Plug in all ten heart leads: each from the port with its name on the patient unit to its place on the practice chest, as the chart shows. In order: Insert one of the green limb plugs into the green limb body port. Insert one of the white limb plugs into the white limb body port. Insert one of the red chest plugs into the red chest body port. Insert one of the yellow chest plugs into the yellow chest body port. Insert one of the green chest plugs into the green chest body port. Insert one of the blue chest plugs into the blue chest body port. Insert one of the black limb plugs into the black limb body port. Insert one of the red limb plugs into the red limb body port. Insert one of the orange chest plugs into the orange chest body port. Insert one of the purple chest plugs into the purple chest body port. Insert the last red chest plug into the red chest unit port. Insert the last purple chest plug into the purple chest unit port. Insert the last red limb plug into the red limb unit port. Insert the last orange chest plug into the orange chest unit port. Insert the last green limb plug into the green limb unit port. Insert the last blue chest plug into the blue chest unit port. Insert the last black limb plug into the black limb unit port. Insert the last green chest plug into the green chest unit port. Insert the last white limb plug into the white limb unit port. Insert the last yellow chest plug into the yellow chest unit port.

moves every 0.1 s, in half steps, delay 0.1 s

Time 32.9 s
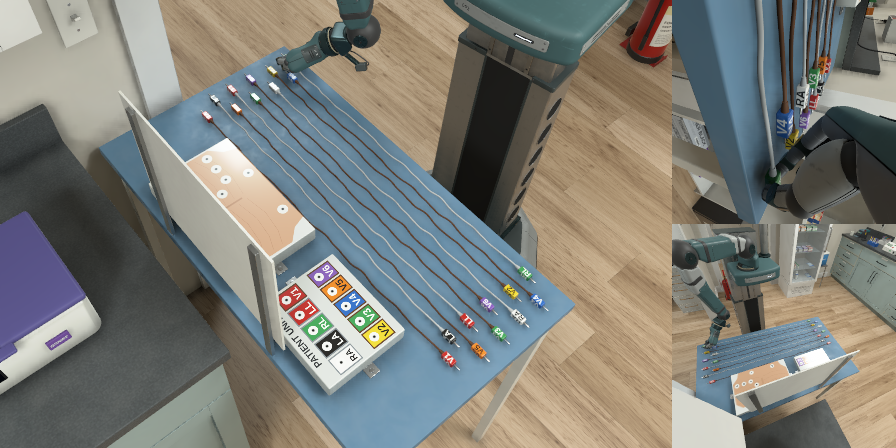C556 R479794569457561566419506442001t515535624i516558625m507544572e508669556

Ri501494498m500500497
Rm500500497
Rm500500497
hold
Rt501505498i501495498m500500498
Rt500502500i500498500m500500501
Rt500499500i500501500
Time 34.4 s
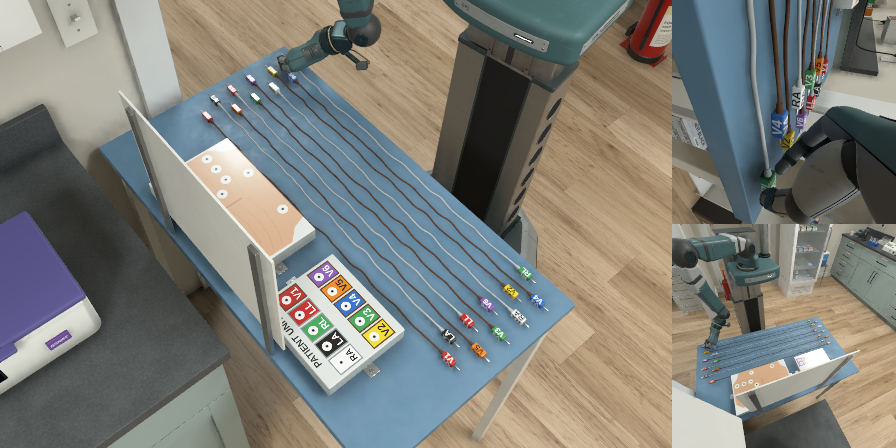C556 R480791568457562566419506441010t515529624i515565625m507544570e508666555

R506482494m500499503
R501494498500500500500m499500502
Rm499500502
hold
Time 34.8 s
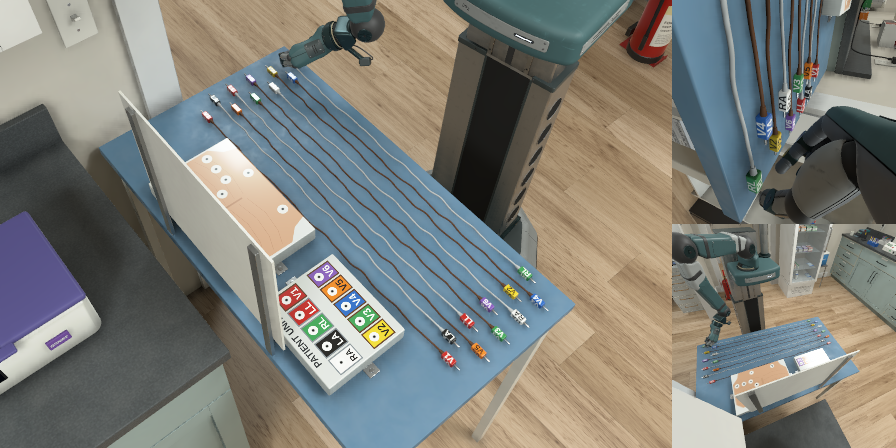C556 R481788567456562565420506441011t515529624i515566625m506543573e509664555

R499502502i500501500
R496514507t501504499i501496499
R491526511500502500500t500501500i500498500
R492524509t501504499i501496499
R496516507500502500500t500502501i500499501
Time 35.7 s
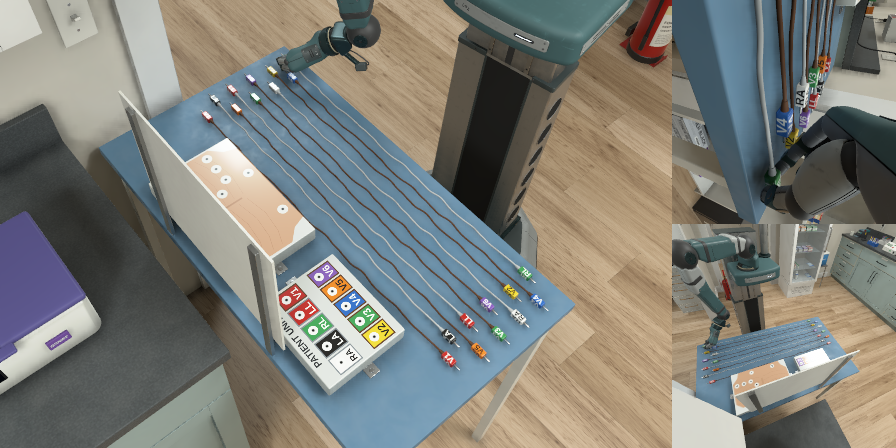C556 R479793569457561566419506442005t515533624i516563626m506543574e508669556

Rt500508497i501491497m500500499
Rt501513496i502487496m500500497
Rt500508498i501492498
Rm500500497
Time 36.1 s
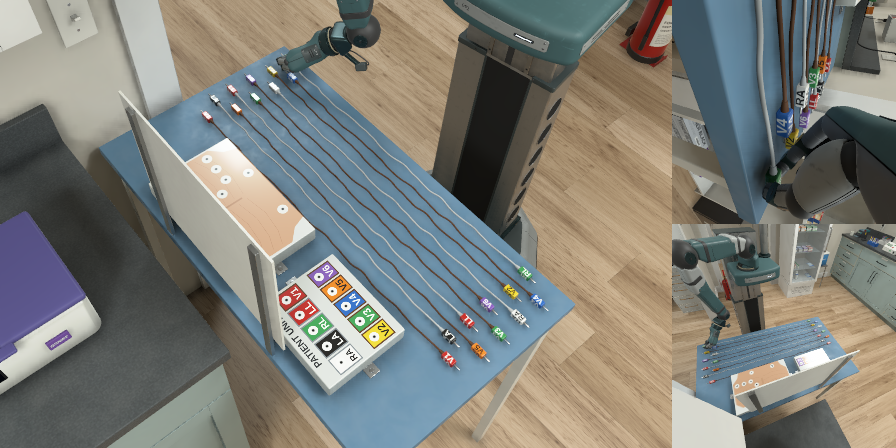C556 R479794569457561566419506442000t515536624i516559625m506543572e508669556

Rt501507498m500500497
Rm500500497
Rm500500497
hold
Rt501505498i501495498m500500498
Rt500502500i500498500m500500501
Rt500499500i500501500
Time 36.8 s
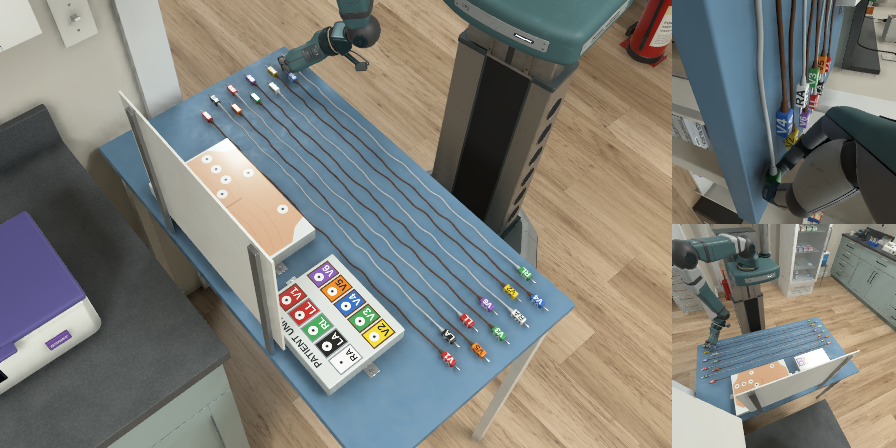C556 R479793569457561566419506442001t515535624i516559625m506544567e508669556

Rt500497500i500503500
hold
hold
Rt500497500i499504500
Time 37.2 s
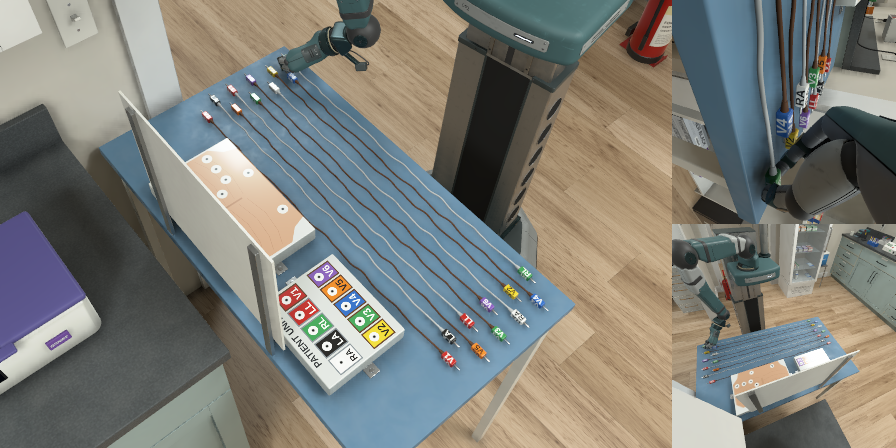C556 R479793569457561566419506442005t515533624i516561625m506544569e508669556

R502494497i499504500
R506484494500498500500
R508476491t500498500i500501500m500500502
R509474489500498500500
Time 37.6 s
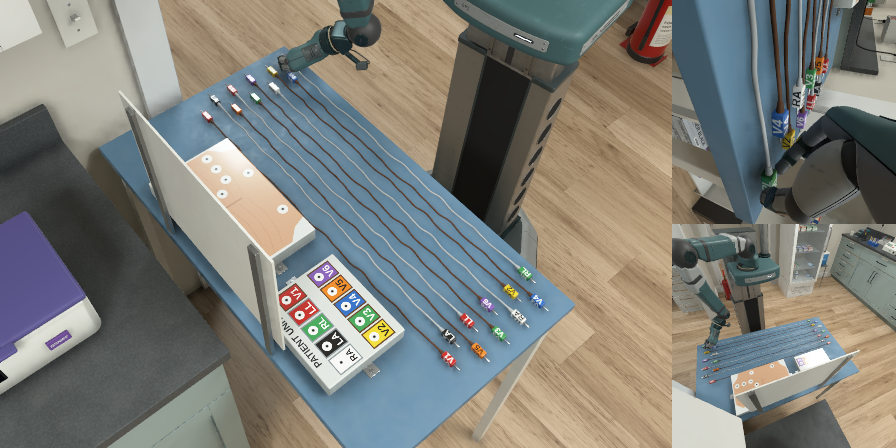C556 R480792569457561566419506441009t515530624i515565625m506544569e508668556

R506482494m500500502
Rm500500502
Rm500500502
Rm500500502
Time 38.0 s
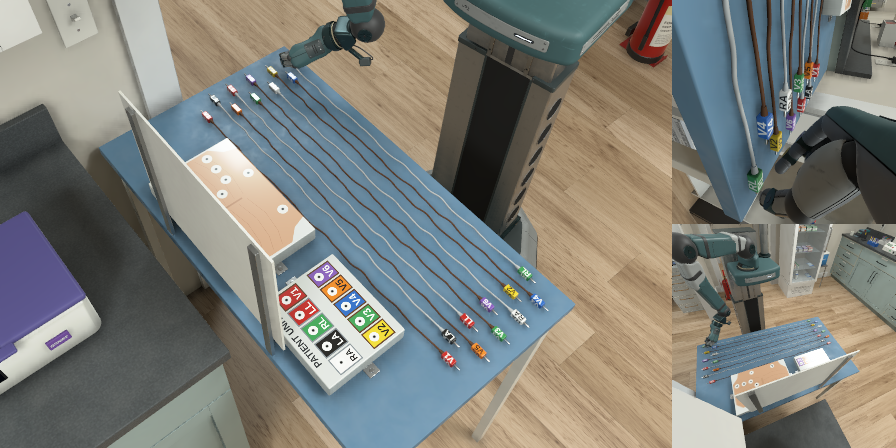C556 R481788567456562566420506441010t515529624i516565625m506543571e509664555

R500502500m500500503
R495512504t500504499i500496499m500500501
R490524508500502500500t500499500i500501500m500500502
R492524509t500504499i500495499m500501500
R494518506t500502501i500498501m500500501
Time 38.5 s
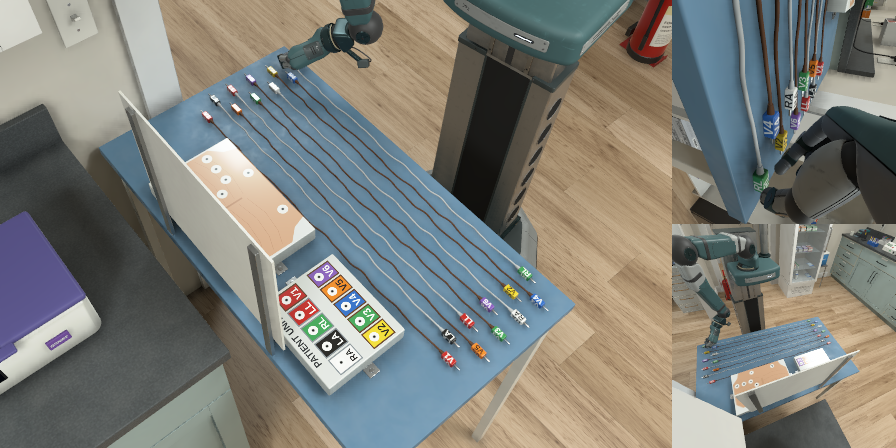C556 R480792568457562566419506441008t515530624i516564625m506543574e508668556

R496510502
R500504500t500502501i500497501
Rt500504500i500496500
R500500500t501505499i501494498m500500499
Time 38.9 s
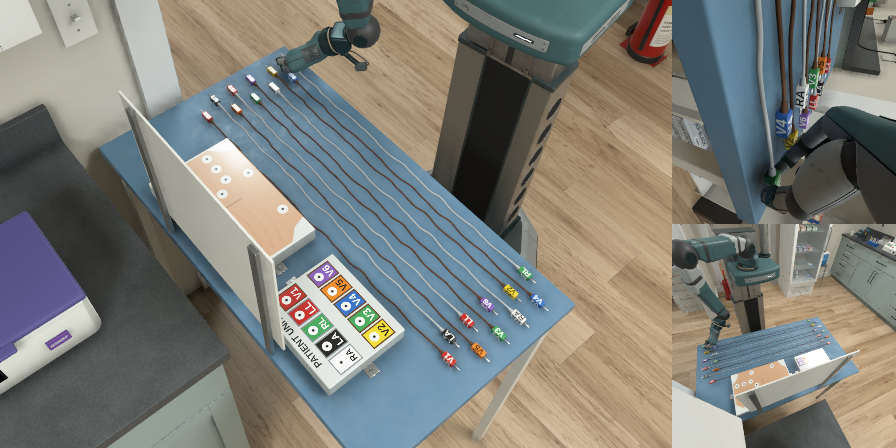C556 R479793569457561566419506442004t515533624i516561626m506543574e508669556

Rt501511497i502488496m500500497
Rt501512496i502487495
Rt501513496m500500497
Ri502488496m500500497
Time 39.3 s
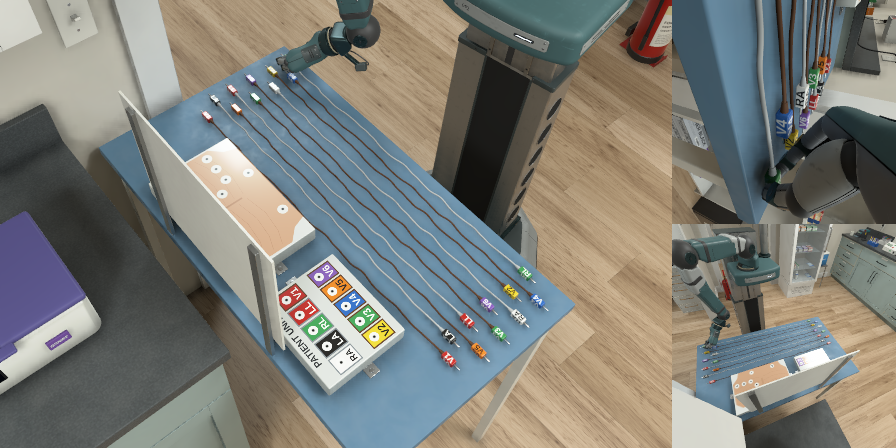C556 R479793569457561566419506442001t515535624i516558625m506543572e508669556

Rt501513496m500500497
Ri502487495m500500497
Rt501510497i502490497
Rt500503499i500497499m500500501
Rt500499500i500501500
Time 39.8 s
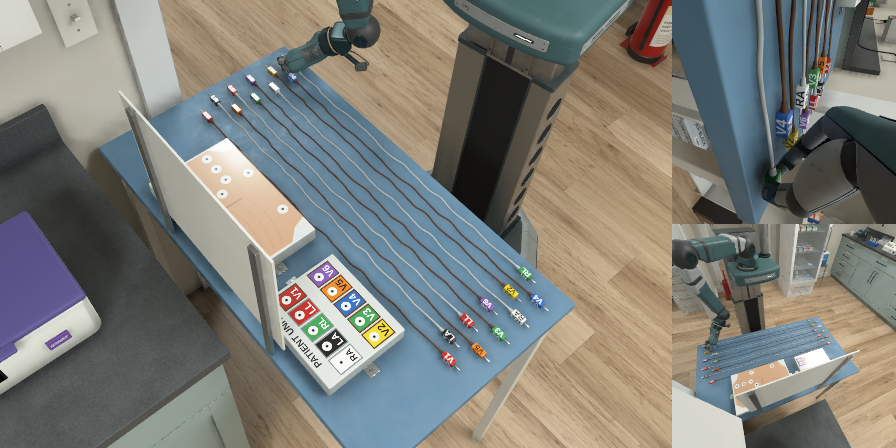C556 R479793569457561566419506442001t515535624i516558625m506544568e508669556

Rt500497500i499503500
Rt500497500
hold
Rm500500501
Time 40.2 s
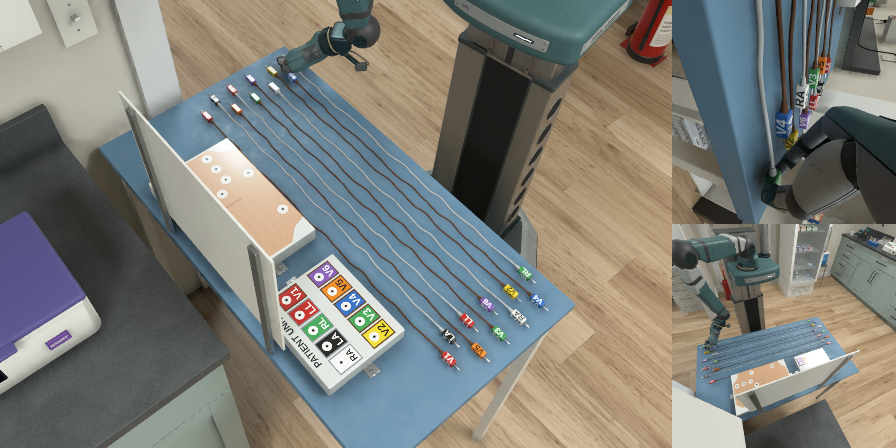C556 R479793569457561566419506442005t515532624i515561625m506544570e508669556

Rt500499500i500502500m500500502
Rt500497500i500504500m500500502
R504492498m500500502
R506484494m500500502
R508476491500498500500
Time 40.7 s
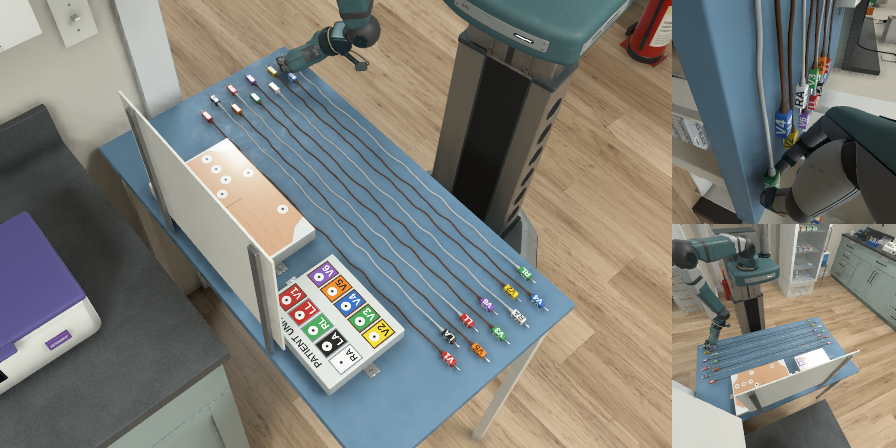C556 R480792569457561566419506441010t515529624i516564625m507544572e508667556

R509474489
R506482494m500500501
R501494498500500500500
hold
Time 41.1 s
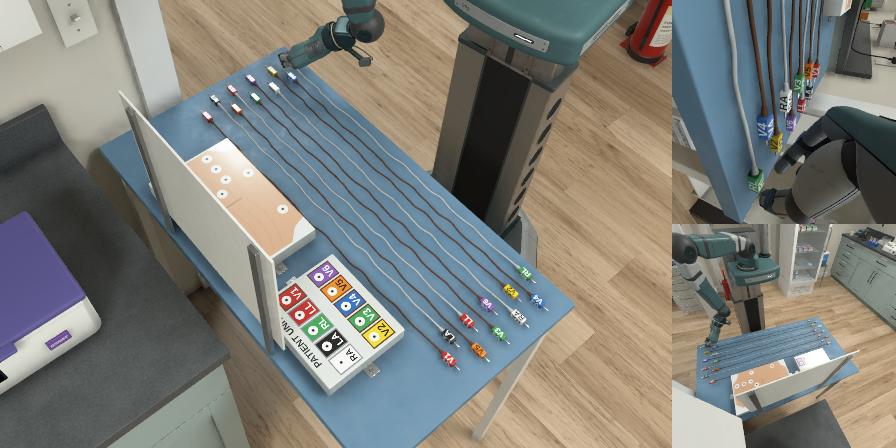C556 R481788567456562565420506441011t515529624i516565625m507544574e509664555

hold
R497514505t501501500i500499500
R492526509500502500500t501505499i500495499m500500499
R492526509t501500500i499500500m499500500
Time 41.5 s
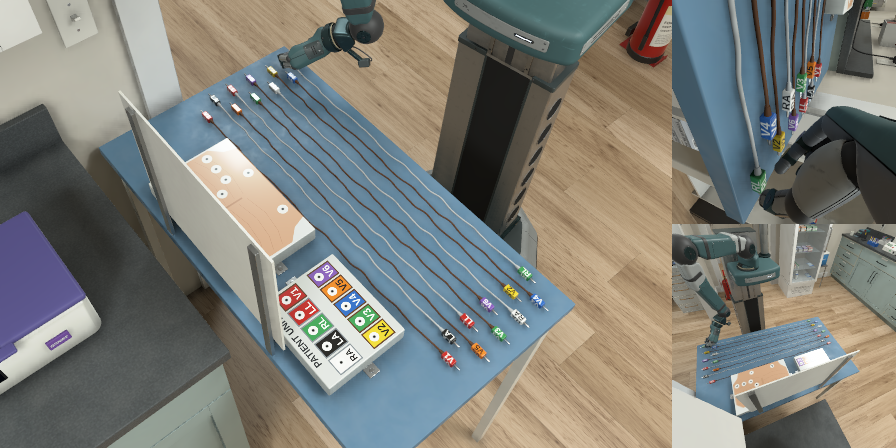C556 R480791568457562566419506441009t515530624i516564625m507544574e508667556

R496518507500502500500t500505499i500495499m500500499
R498510503t499502501i500497501m500500501
R499504502
Rt500502501i500497501
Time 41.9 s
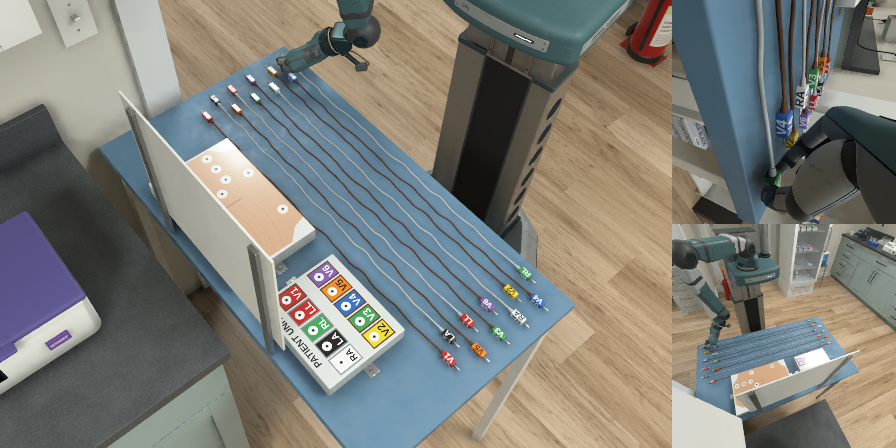C556 R479794569457562566419506442004t515533624i515560625m506544574e508669556

Rt501504499i501495499
Rt501512496i502488496m500500497
hold
Rt500505498i501494498m500500497
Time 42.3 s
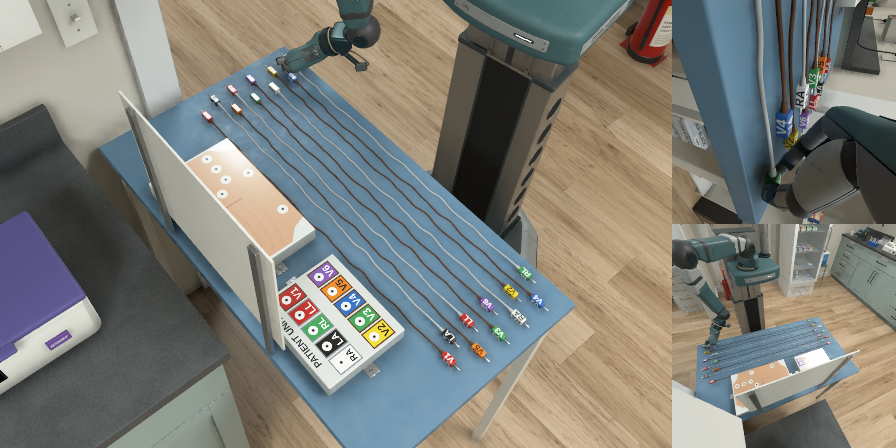C556 R479794569457562566419506442001t515535624i516558626m506544573e508669556

Rm500500497
Rt501506499m500500497
Rt501507498i501493497m500500497
Rt501506499i501494498
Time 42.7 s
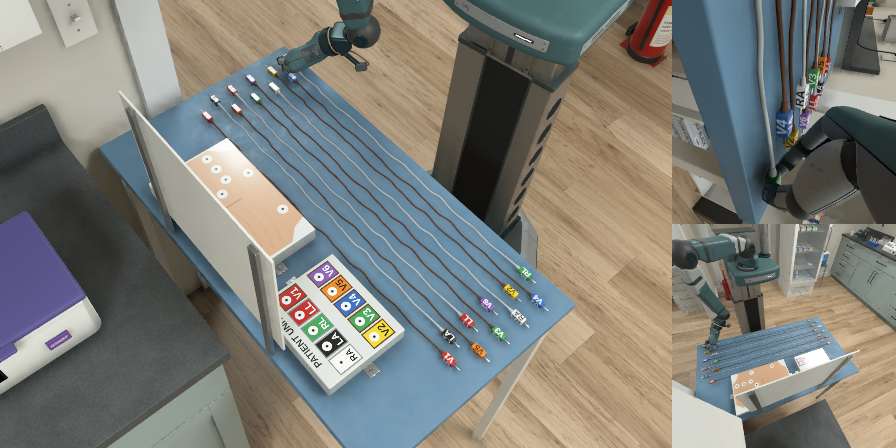C556 R479794569457562566419506442002t515534624i516558625m507544570e508669556

Rt500502499i500498499m500500501
Rt500499500i500501500
Rt500496500i500503500
Ri500503500
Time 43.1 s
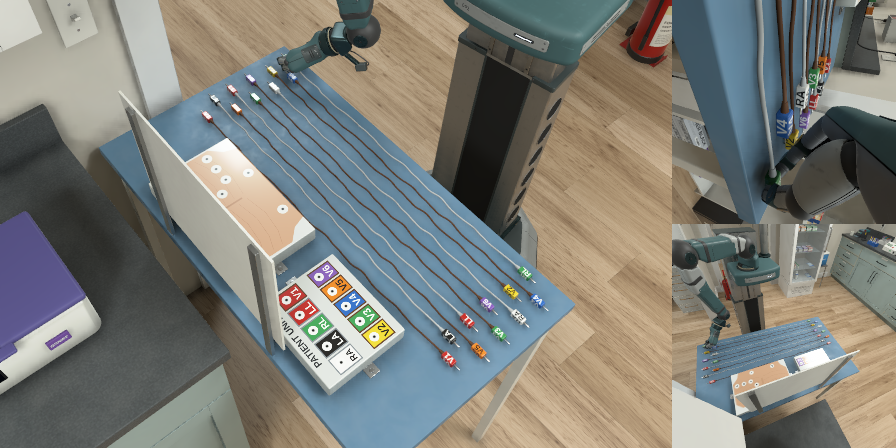C556 R479794569457562566419506442004t515533624i516559625m507544570e508669556

hold
Rt500498500i499505501
R502492497t500499500
R504484493500498500500i499505501
